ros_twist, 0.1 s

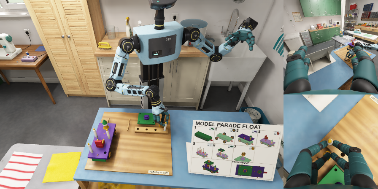R 473 -128 82, 42 17 -89, 37 -93 0, 9, tips 18 -14 131, 19 12 131, -19 7 131, -19 -7 131. L 402 339 501, 60 -79 -16, -80 -59 -7, 112, tips 19 66 131, 19 -66 131, -19 -66 131, -19 66 131. Base. Camera 1114 -428 945, -72 19 -66, 29 95 -4

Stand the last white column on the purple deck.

right_twist: {linear: {x: 0.000, y: 0.000, z: 0.000}, angular: {x: 0.00, y: 0.00, z: 0.00}}
right_gripper: {position: 0.000}
right_thumb: {thumb_x: 0.000, thumb_y: 0.000, thumb_z: 0.000}
right_index: {index_x: 0.000, index_y: -0.009, index_z: -0.002}
right_middle: {middle_x: 0.000, middle_y: -0.013, middle_z: -0.004}
right_ring: {ring_x: 0.000, ring_y: 0.013, ring_z: -0.004}
left_twist: {linear: {x: 0.000, y: 0.000, z: 0.000}, angular: {x: 0.00, y: 0.00, z: 0.00}}
left_gripper: {position: 0.112}
left_thumb: {thumb_x: 0.000, thumb_y: 0.000, thumb_z: 0.000}
left_index: {index_x: 0.000, index_y: 0.000, index_z: 0.000}
left_middle: {middle_x: 0.000, middle_y: 0.000, middle_z: 0.000}
left_ring: {ring_x: 0.000, ring_y: 0.000, ring_z: 0.000}
cmd_vel: {linear: {x: 0.000, y: 0.000}, angular: {z: 0.00}}
